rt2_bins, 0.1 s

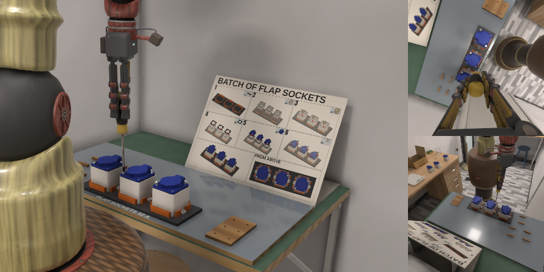R 506 276 252, 0 0 -100, -88 -47 0, 31. Camera -309 -507 559, 79 53 -31, 57 -82 5

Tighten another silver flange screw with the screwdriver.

0 128 128 128 128 128 88 213
